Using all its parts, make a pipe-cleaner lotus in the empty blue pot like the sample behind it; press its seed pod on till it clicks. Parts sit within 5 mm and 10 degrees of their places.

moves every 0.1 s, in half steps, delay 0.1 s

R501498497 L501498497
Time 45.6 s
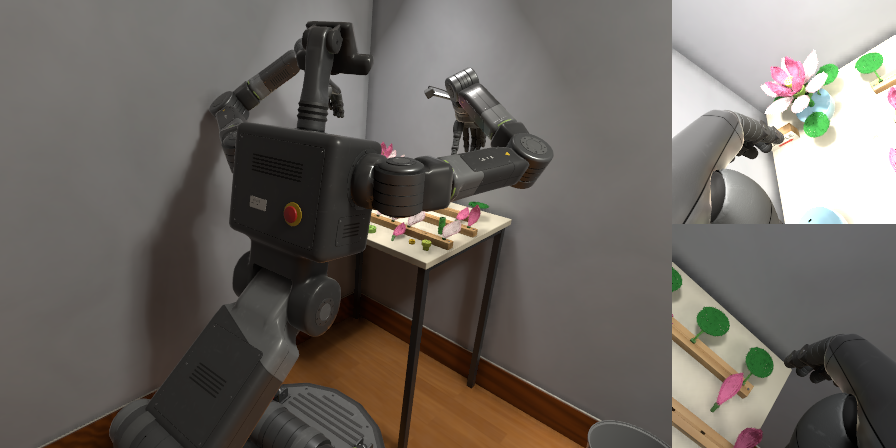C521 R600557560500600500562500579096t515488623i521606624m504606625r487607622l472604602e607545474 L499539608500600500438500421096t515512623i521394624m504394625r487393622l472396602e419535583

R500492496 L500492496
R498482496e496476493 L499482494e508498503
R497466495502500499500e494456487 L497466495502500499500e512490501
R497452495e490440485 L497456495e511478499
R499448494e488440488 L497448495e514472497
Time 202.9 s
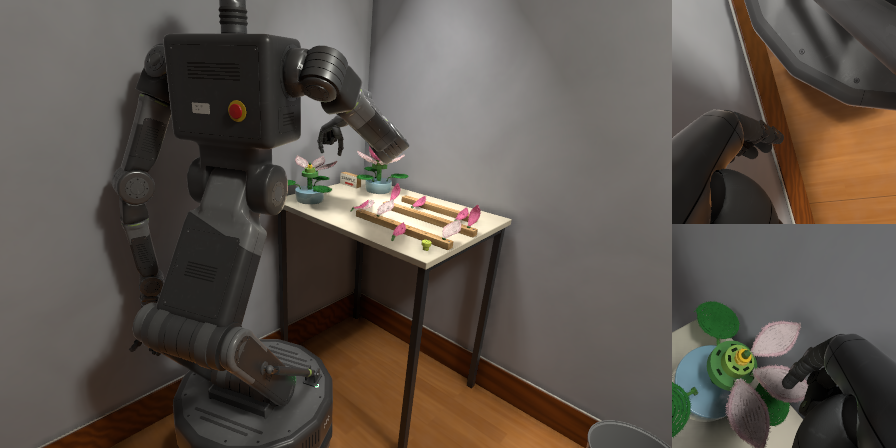C521 R502574628502600502415501552039t515509624i515583625m506543574r490540566l479540559e542551550 L361709510466574441476433430096t515512623i521394624m504394625r487393622l472396602e365579522

R589506428481512512500
R585512431481512512500
R585516431481512514500
R585520431481512514500
R585526431482514513500
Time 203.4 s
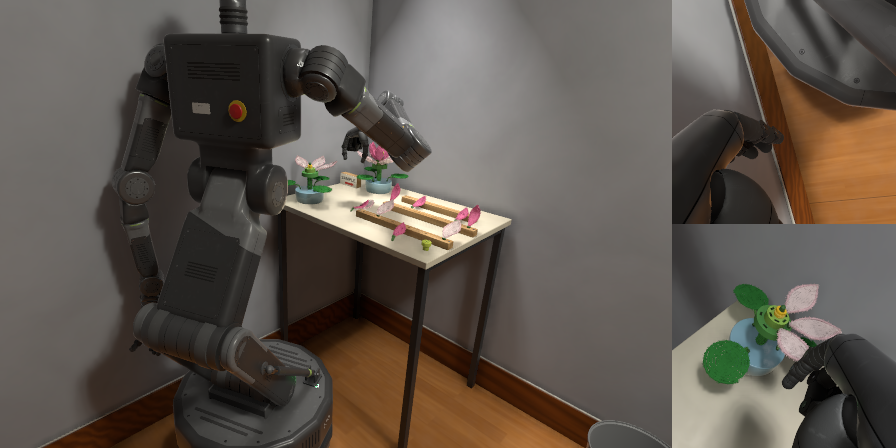C521 R523576609490599487420500561039t515509624i515583625m506543574r490540566l479539560e554552532 L361709510466574441476433430096t515512623i521394624m504394625r487393622l472396602e365579522

R584530432484514512500
R582536433484512512500
R580544437484510512500
R577552442487510512500
R564560452490508510500
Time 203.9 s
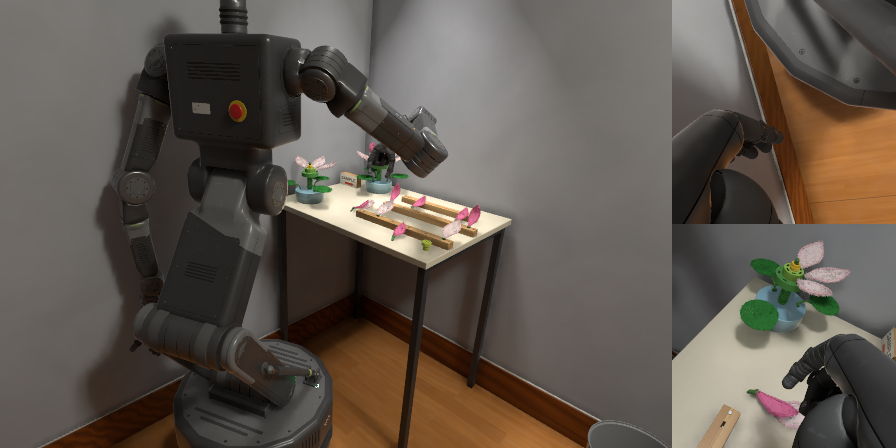C521 R543585591477594476427500569039t515509624i515583625m506543574r490540566l479539560e561551515 L361709510466574441476433430096t515512623i521394624m504394625r487393622l472396602e365579522

R549564465490506507500
R527560480
R510548493
R499526498
hold
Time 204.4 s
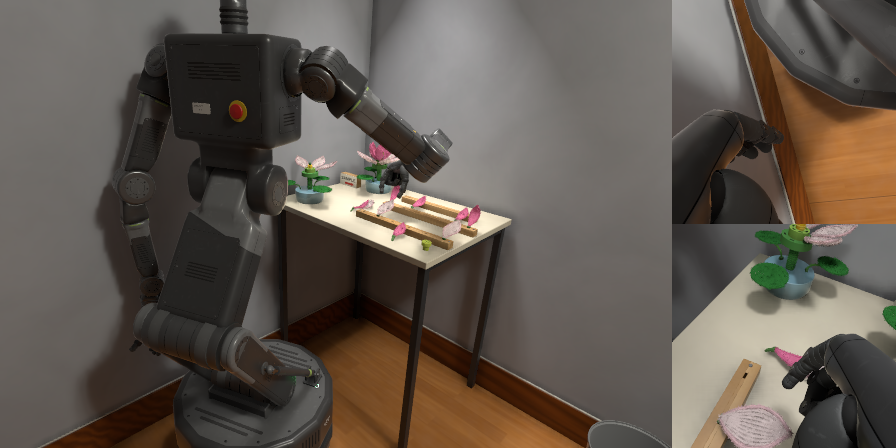C521 R551599584472592472430500571039t515509624i515583625m506543574r490540566l479539560e560553510 L361709510466574441476433430096t515512623i521394624m504394625r487393622l472396602e365579522

hold
R500498503
hold
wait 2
R496500505
hold
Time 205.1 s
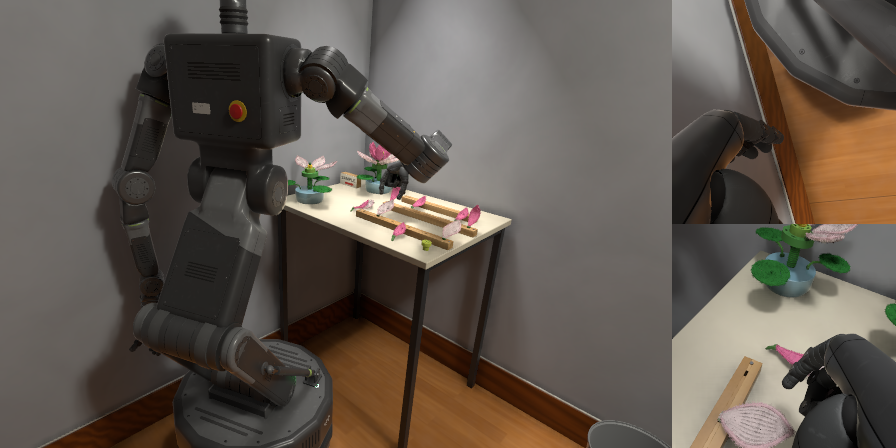C521 R551599584472592472430500571039t515509624i515583625m506543574r490540566l479539560e560553510 L361709510466574441476433430096t515512623i521394624m504394625r487393622l472396602e365579522

hold
R498498501
hold
hold
R496512498498502501500
R494524495
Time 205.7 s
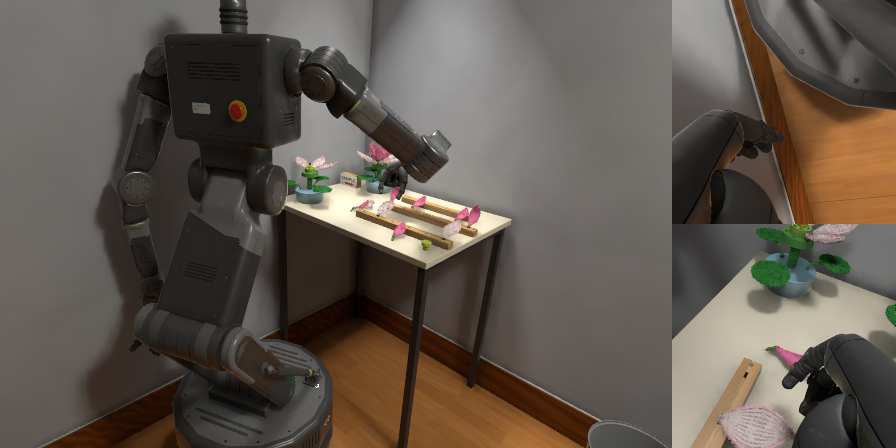C521 R551599584472592473430500571039t515509624i515583625m506543574r490540566l479539560e560553510 L361709510466574441476433430096t515512623i521394624m504394625r487393622l472396602e365579522

R490536490500502500500
R487540490
R487538490
R490528493
R493516498
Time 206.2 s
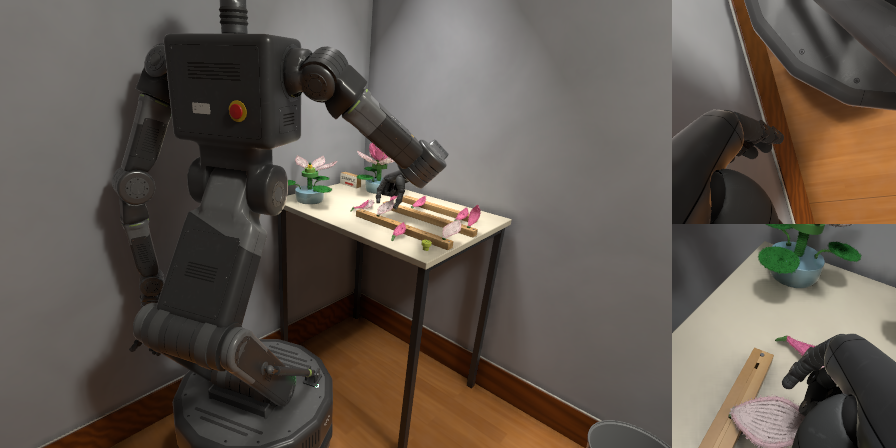C521 R549607581472592473431500572039t515509624i515583625m506543574r490540566l479539560e558556507 L361709510466574441476433430096t515512623i521394624m504394625r487393622l472396602e365579522

hold
hold
hold
Rt500505500i500495500
hold
Ri500495500
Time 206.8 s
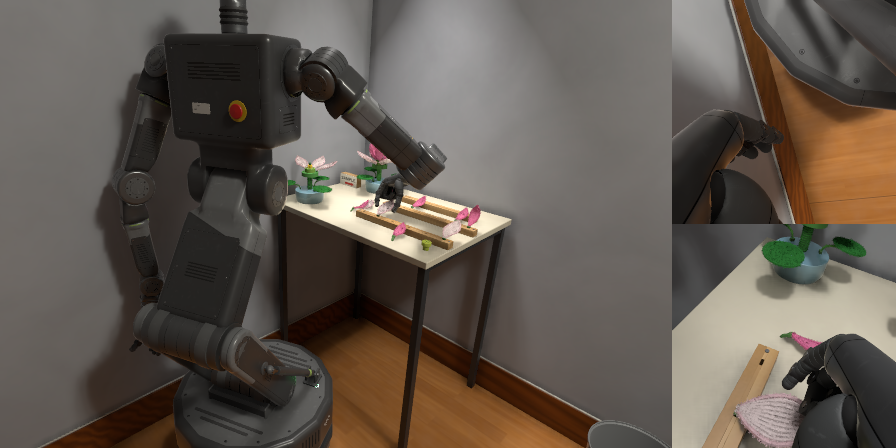C521 R548610581472592473431500572036t515511624i515581625m506543574r490540566l479539560e557557507 L361709510466574441476433430096t515512623i521394624m504394625r487393622l472396602e365579522

Rt500504500i500495500
Ri500495500
Rt500504500i500495500
Rt501500500i500499500
Rt501506499i501495499r500500499l500500499
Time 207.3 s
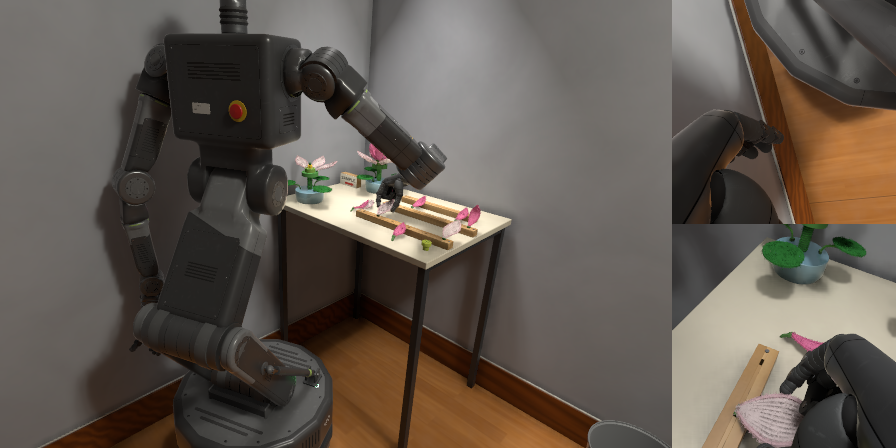C521 R548610581472592473431500572029t515515624i515576625m506543574r490540566l479539560e557557507 L361709510466574441476433430096t515512623i521394624m504394625r487393622l472396602e365579522

Rt501511498i502489498m500500497r500500497l501500497
Rt501515498i502486498
R500496503t500513498m500500497r500500497
R500492503t500514498i501485497m500500497r500500497l501501497
R500482503m500500497
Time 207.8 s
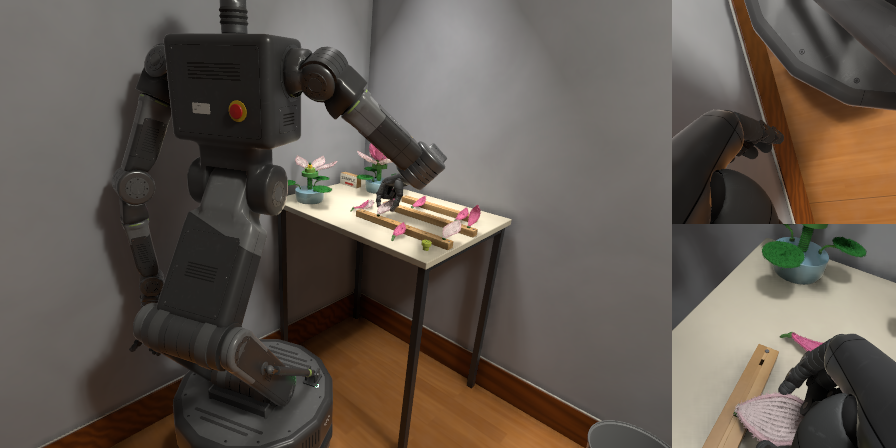C521 R548609581472592473431500572027t515517624i516574625m507543571r490540563l479539557e557557507 L361709510466574441476433430096t515512623i521394624m504394625r487393622l472396602e365579522

R500470503500502500500m500500497r500500497
R494458505500510500500t501515498m500500497r500500497l500500498
R481450512500520500500
R469448518500530500500m500500497r500501497l500500498
R461452524500536500500
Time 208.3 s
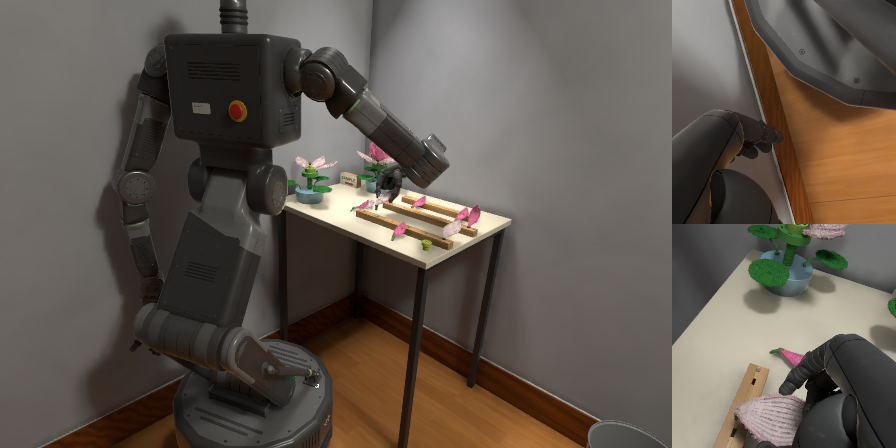C521 R546600582470592476438500578027t515517624i515574625m507543566r490540559l479540553e559555504 L361709510466574441476433430096t515512623i521394624m504394625r487393622l472396602e365579522

R455458527500540500500
R455466527500540500500m500501498r499501499l500501499
R455470527500540500500
R456474525500540500500
R456478525500540500500m500501499r500502499l500501499
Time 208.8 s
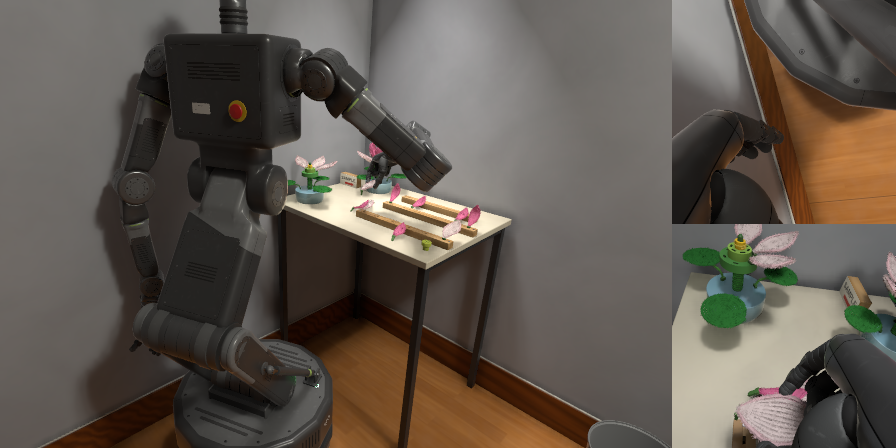C521 R534591589464592487468500595027t515517624i515574625m507544563r490541557l479541551e559555497 L361709510466574441476433430096t515512623i521394624m504394625r487393622l472396602e365579522

R458478527502542499500
R458480524499540498500
R458480524499540498500
R458482524499540498500
R458482524500540500500
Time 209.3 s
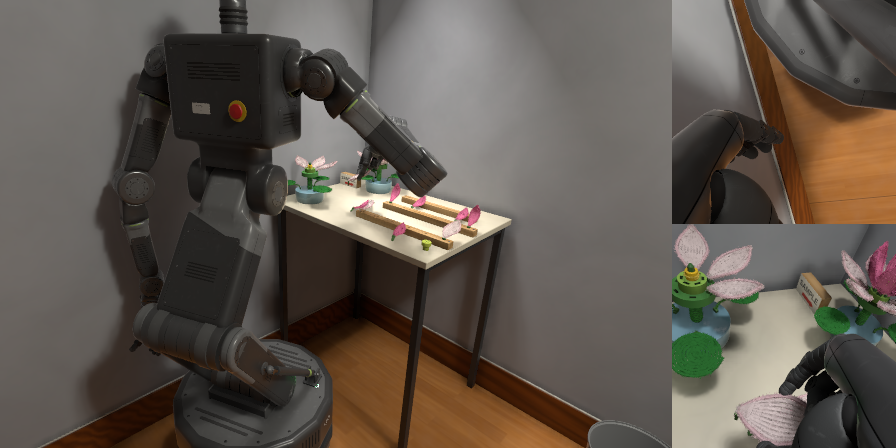C521 R524586595463593501503501600027t515517624i515574625m507545562r490543556l478542551e556558496 L361709510466574441476433430096t515512623i521394624m504394625r487393622l472396602e365579522

R458484524500540500500
R456484525499540498500
R458484527499540498500
R456482528499540498500
R455484527499540498500
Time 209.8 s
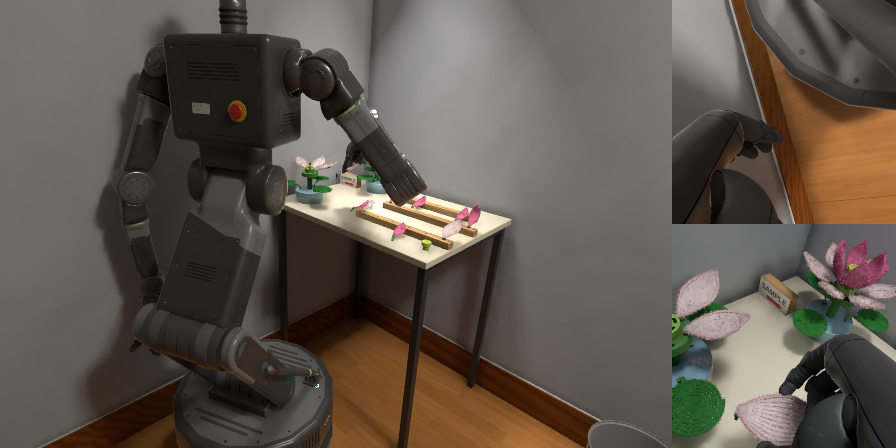C521 R513582601466593513537501593027t515517624i515574625m507545562r490543556l478542551e547567503 L361709510466574441476433430096t515512623i521394624m504394625r487393622l472396602e365579522

R453484528499540498500
R453486528499540498500
R450486530499542498500
R448488531499540498500
R444488535499538498500
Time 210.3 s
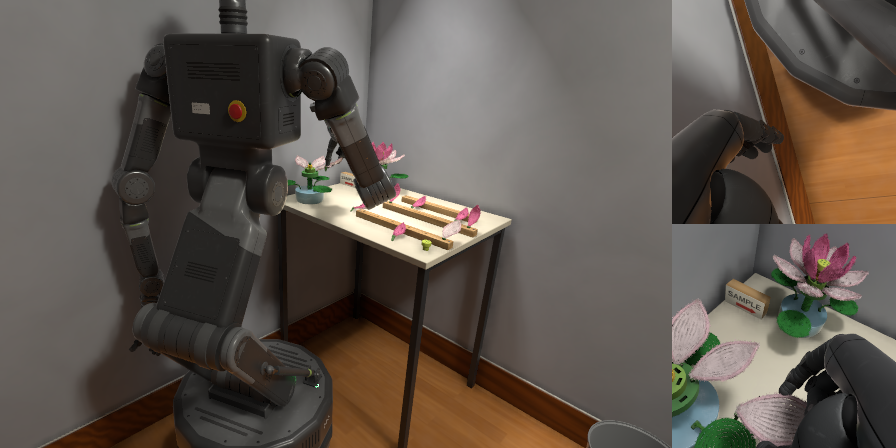C521 R501578609473593523567501574027t515517624i515574625m507545562r490543556l478542551e531576519 L361709510466574441476433430096t515512623i521394624m504394625r487393622l472396602e365579522

R444494532499534498500
R450500530499530498500
R466510521499522498500
R482522513499512498500
R494524505
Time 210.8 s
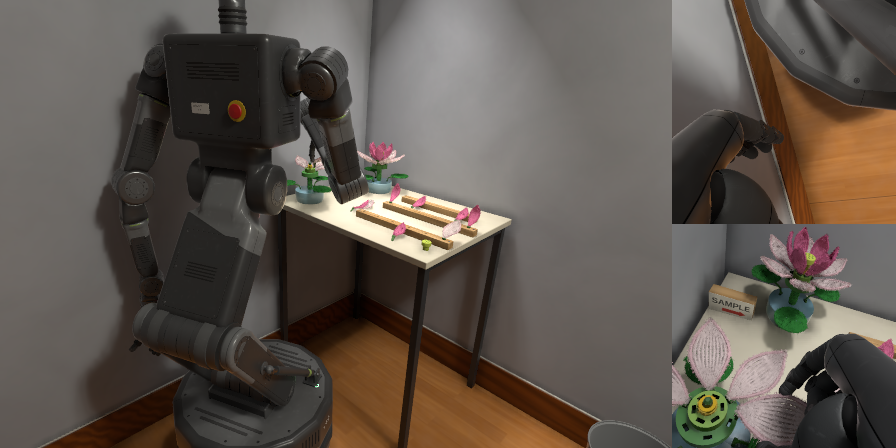C521 R490578616481594529584500554027t515517624i515574625m507545562r490543556l478542551e513578533 L361709510466574441475433430096t515512623i521394624m504394625r487393622l472396602e365579522

R501516502
hold
hold
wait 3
R504500499
hold
